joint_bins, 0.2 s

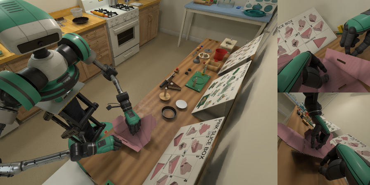R joints 23 66 -47 116 52 -8 -3, 478 -148 904, 46 29 -84, 55 65 53, 0, tips 15 37 124, 16 54 124, 6 44 74, -10 40 66, -22 39 60. L joints 32 22 -47 100 29 -46 21, 518 -51 899, 18 -34 -92, -80 49 -34, 0, tips 14 -37 124, 16 -57 125, 6 -44 74, -10 -40 66, -22 -39 59. Torso joints 303. Base. Camera 712 -393 1658, -27 64 -72, 93 37 -2

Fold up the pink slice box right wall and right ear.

113 121 142 130 110 138 135 0 128 128 128 128 129 128 128 128 128 128 128 128 128 128 128 128 128 128 128 128 127 128 50 128 127 128 128 128 128 128 128 128 128 128 128 128 128 128 127 128 128 128
